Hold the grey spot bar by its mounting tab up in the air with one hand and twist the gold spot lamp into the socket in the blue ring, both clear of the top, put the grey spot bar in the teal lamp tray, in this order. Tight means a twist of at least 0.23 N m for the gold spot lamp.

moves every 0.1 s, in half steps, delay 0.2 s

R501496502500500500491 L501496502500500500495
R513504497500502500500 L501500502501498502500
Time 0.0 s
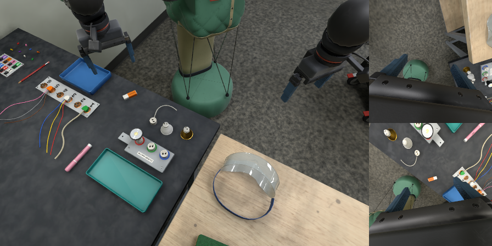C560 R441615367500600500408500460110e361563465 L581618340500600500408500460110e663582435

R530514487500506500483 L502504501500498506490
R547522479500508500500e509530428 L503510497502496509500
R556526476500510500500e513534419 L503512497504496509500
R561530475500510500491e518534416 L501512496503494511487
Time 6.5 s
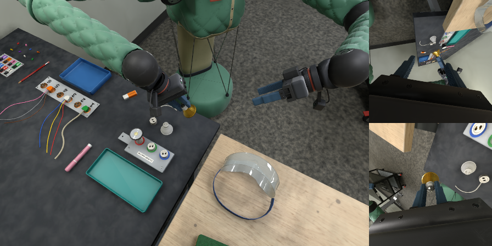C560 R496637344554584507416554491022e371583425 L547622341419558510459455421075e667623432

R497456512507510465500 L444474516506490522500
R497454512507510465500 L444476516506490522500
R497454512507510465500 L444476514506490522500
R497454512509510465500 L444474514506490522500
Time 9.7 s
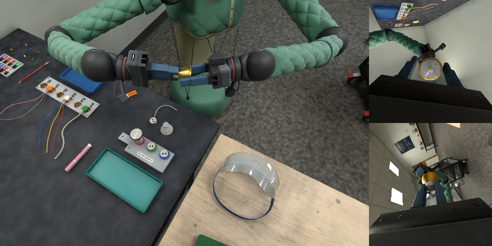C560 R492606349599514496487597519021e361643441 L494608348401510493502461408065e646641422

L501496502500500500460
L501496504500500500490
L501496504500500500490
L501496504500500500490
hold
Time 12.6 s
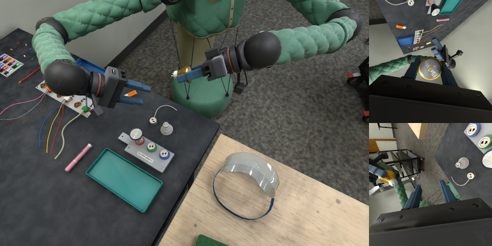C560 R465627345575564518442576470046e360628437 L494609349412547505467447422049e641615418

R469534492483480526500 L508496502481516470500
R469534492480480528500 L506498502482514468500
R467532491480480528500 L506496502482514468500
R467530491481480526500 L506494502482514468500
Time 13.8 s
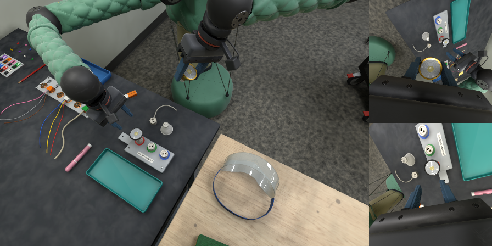C560 R443651336518598505441514421046e361619435 L498608347464593496414466461049e621575419

R486570496491490512500 L507492498484514469500
R494574500 L507492498482514468500
R499558504 L509490498481514470500
R503534505e499482498 L508490500482512473500
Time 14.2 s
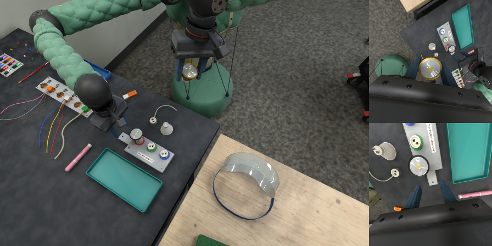C560 R438665334505600498449500414046e360624436 L499607346486598486405483475049e613565421

R501512504 L506490500487510478500
R501498504 L504492501491506485500
L502494501
R501496502 L501496502
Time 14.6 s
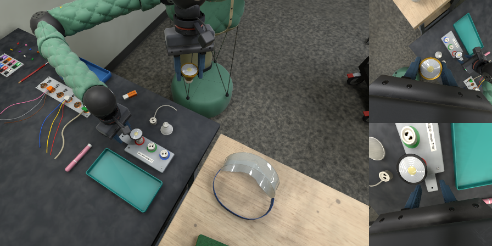C560 R438671334505600497448500414046e360624436 L500606345502597476401499485049e608558424

hold
hold
hold
hold
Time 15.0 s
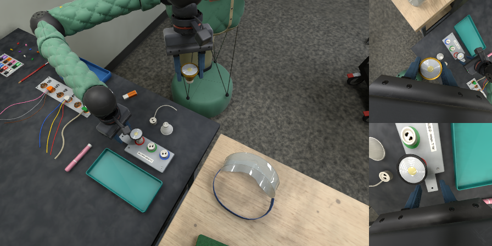C560 R438671334505600497448500414046e360624436 L501606345504597475401500485049e608558424

L501496504
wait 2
R501506502
R503516503500500500497
R504524501
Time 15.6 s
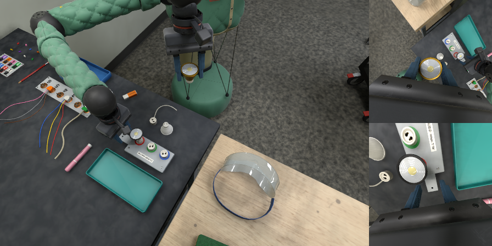C560 R438672334505600497448500414046e360624436 L500606345504597475401500485049e608558424

R506528500
R506526500499500502500
R507518498
R506508500
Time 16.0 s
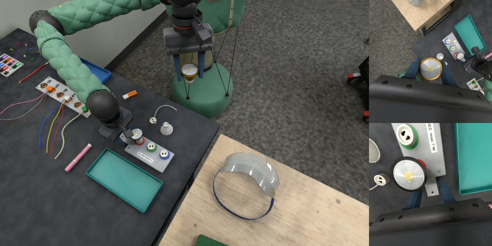C560 R439678333505600498448500414043e361621435 L500606345504597475401500485049e608558424

R506500502
hold
hold
R501496504500500500460
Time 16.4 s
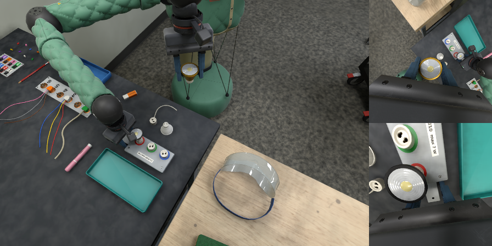C560 R440680332504600497448500414043e361618434 L500606345504597475401500485049e608558424

R501496502500500500460
R501496502500500500460
R499496504500500500468
hold
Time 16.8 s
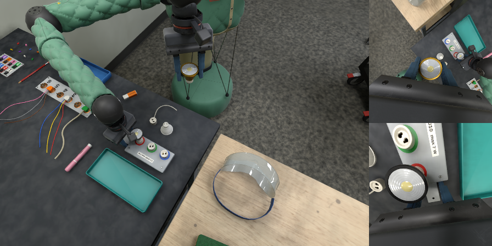C560 R441680332504600497448500414032e361617434 L500606345504597475401500485049e608558424

hold
hold
R501496504
hold
hold
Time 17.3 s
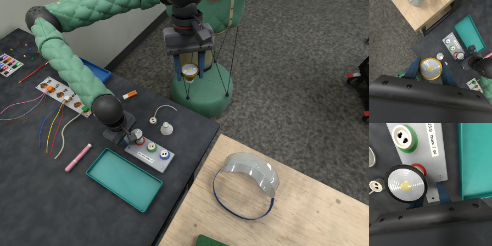C560 R441680332504600497448500414032e361617434 L500606345504597475401500485049e608558424

R501486504
R501474504
R503458505
R508444510499498498500
R520432524499494498500 L501494504
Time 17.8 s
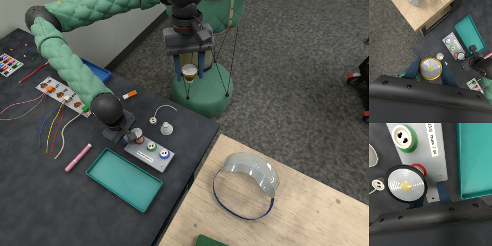C560 R441676332503600498448500414032e361617434 L500606345504597475401500485049e608558424

R535424538499490498500
R542422544500488500500
R545420547500486500500 L501500502
R545420547501488498500 L503510503500502500500
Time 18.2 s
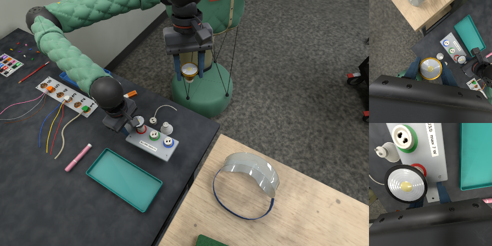C560 R447662339504600497454499411032e361617434 L500606345504597475401500485049e608558424

R543420547501488498500 L501524502
R543422547501488498500 L501528502
R544424545501488498500 L501530502
R535436538501490498500 L503528503
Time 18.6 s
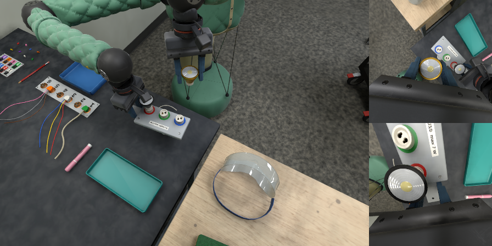C560 R456645348504600498463500407032e362610433 L501610345504597475401500486049e609560423

R529448531499492498500 L501530502
R516472517 L501528502
L501526502
L501514502
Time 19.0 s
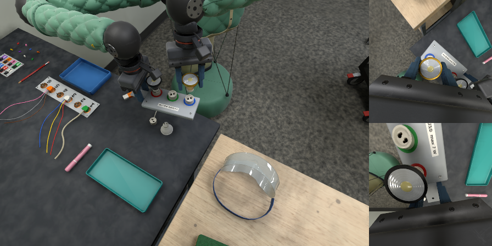C560 R462635354504600498468499405032e363603432 L501617345504597475401500486049e610563421

hold
hold
hold
hold
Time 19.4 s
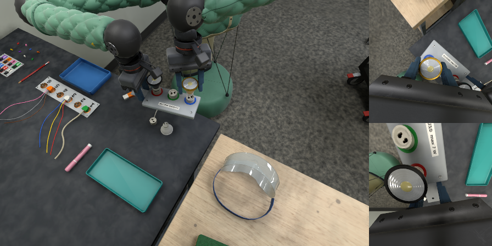C560 R462636354504600498468500405032e363603432 L501620345504597475401500486049e610564421

hold
R502496501
hold
hold
hold
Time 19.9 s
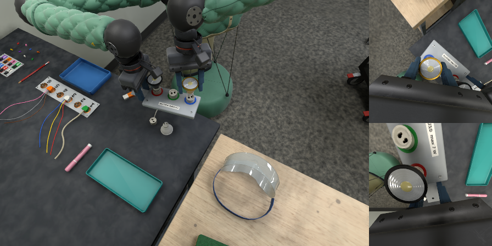C560 R462636354504600498468500405032e363602432 L501620345504597475401500486049e610564421

L502504501
L502512499
L502512501
L501504502498500499500
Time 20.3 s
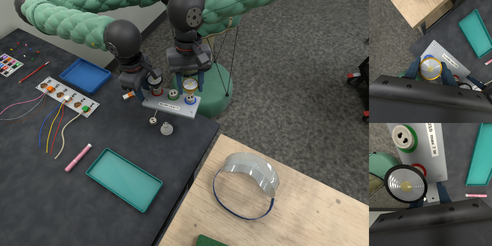C560 R462636354504600498468500405032e363603432 L501621344504597475401500486049e610565421

L501502504
L501502504
L501502502
L501502502
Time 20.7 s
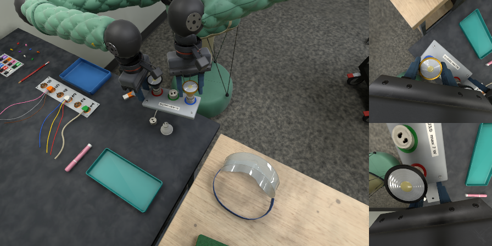C560 R462636354504600498468500405032e363603432 L501623344504597474401500486049e610566421

L501504502
L501504502
hold
R503492505499500496500
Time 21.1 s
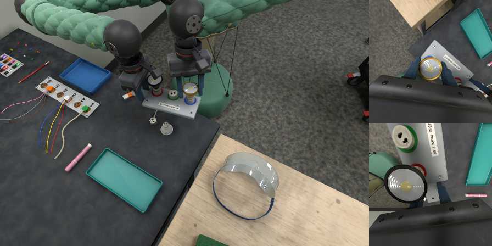C560 R462636354504600498468500405032e363602432 L501625344504597474401500486049e610567420

hold
hold
L501498502500508500500
L499498502500516500500
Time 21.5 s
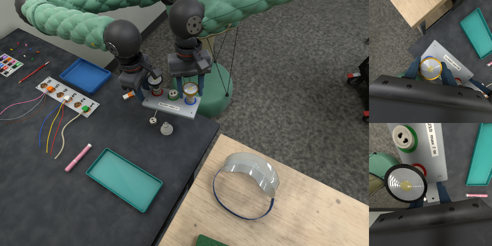C560 R462636354505600498468500405032e363603432 L501625344504597474401500486049e610567420

L499498502500526500500
R501494502 L499498504500532500500
L499498504500536500500e502520492
L499498504500536500500
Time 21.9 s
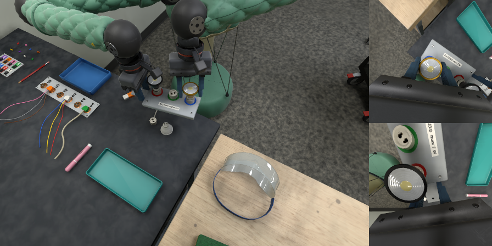C560 R462636354505600498468500405032e363603432 L501625344499597474400500504049e613569420

L499496504500536500500
L499496504500538500500
L499494504500536500500
L499496504500536500500
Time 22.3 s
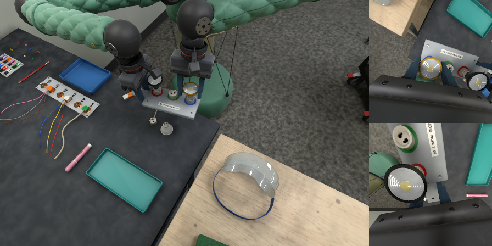C560 R462636354505600498468500405032e363603432 L500625344492597475405500531049e616572419

L499496504500536500500
L499496504500536500500
L499496504500532500500
L499496504502526501500
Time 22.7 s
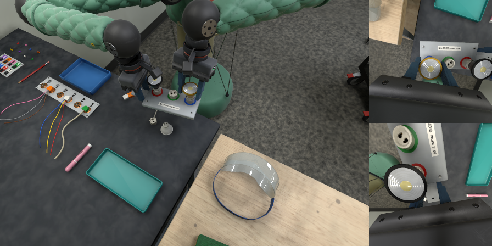C560 R462636354505600498468500405032e363603432 L500624344486597478417500555049e619576418

L501496504502520501500
L500494506500520500500
R501494502 L500494506
L500492506
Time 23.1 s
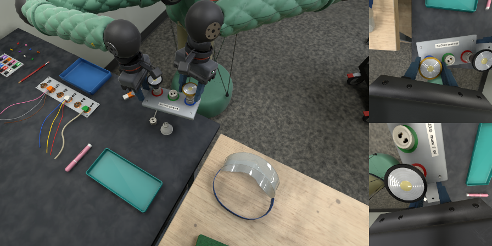C560 R462636354505600498466500406032e363604432 L500624344483597481425500566049e619578418

hold
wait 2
L499496504499506502519
hold
hold
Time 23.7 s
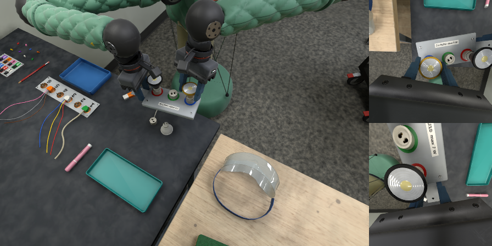C560 R462636354506600498467500406032e363604433 L500624344483597481425500566049e620578418

R501494502500496500500 L501496504
hold
L501496504500502500500
hold
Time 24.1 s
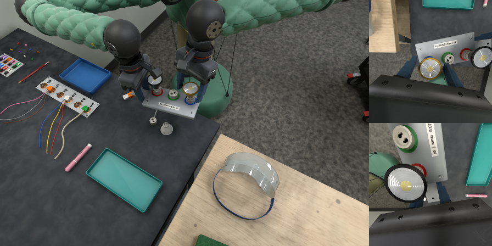C560 R462636354504600498469500405032e363602432 L500624345482597481427500568068e620579418

L501498502
hold
hold
hold
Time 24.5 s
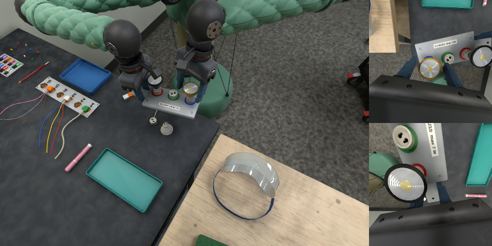C560 R462636354505600498469500405032e363603432 L500624345482597481427500569068e620579418

L502482507
R499496502499502498500 L506466510
R487502486499504498500e503508495 L510450511
R474512466501504498500e504506493 L511438513
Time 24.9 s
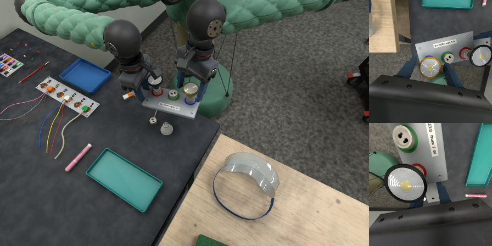C560 R462636354505600498468500405032e363603432 L500621345482597481427500569068e620577418

R459522444501506498500 L513426514
R448528430499508498500 L513422514
R441530424498510499500 L511430513
R441528424498510499500 L509448513
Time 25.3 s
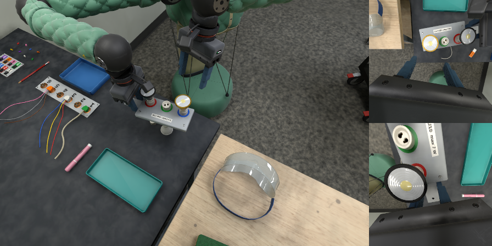C560 R454641342505600499464501407032e363604432 L502606348482597481427500569068e622570421

R442530422498508499500 L506470508
R442530422498508499500
R443532425498508499500e524458471
R448534432498508499500e524464471
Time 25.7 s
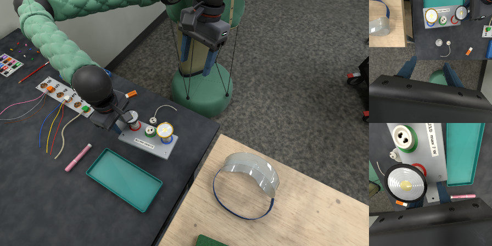C560 R441649325504600499457501410032e365599429 L503600349482597481427500569068e622567422

R455540443496508499500e525474467
R465546453496506499500e525478467
R470552463498504499500e525482467
R475550469498504499500e525484467
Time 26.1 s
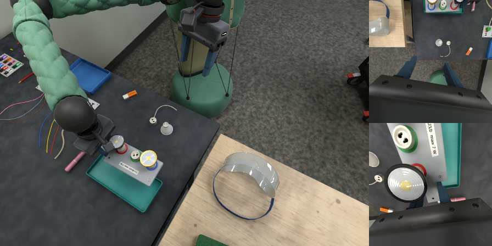C560 R431660311504600499452500412032e369594424 L503600349482597481427500569068e622567422

R481540476e525486467
R486530484499502498500e522490473
R493512494e516494479 Le485504494
R498498499e513496483
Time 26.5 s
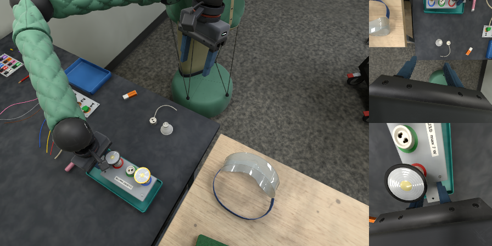C560 R426670305503600499450500413032e372592420 L503600349482597481427500569068e622568422

Re509496488
hold
hold
hold
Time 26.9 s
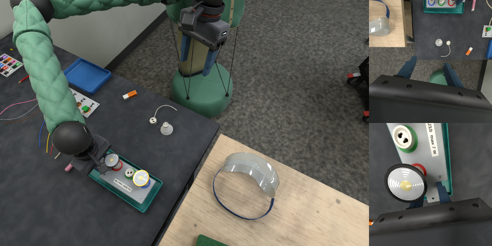C560 R425671305503600498450500413032e372592420 L503599349482597481427500569068e622567422

hold
L501498502
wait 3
R501502502497500497500
R501512502497502497500
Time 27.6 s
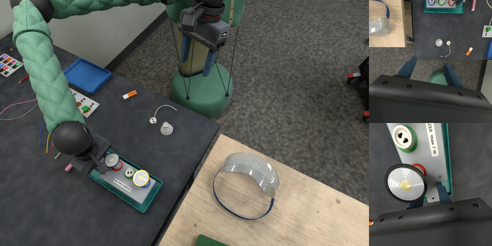C560 R425671305503600499450500413032e372592420 L503600349482597481427500569068e622567422

R501522504497502497500
R501524502497502497500
R499522502
R499512504
